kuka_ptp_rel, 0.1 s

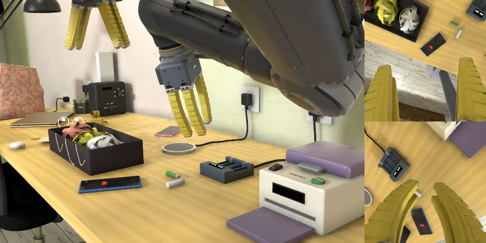R joints 57 19 -59 92 91 -138 18, 659 -120 162, 26 -17 -95, -97 0 -26, 29. L joints 86 19 -75 63 125 -126 80, 741 150 326, 0 0 -100, -11 -99 0, 110. Camera -101 -339 337, 93 31 -20, 31 -95 -3

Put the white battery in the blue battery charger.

R: PTP_REL {A1 -0.20, A2 -1.97, A3 -1.40, A4 -3.29, A5 -5.87, A6 4.33, A7 -11.42}
R: GRIP(27.7)
L: PTP_REL {A1 0.01, A2 0.00, A3 -0.02, A4 0.05, A5 0.02, A6 -0.01, A7 0.06}
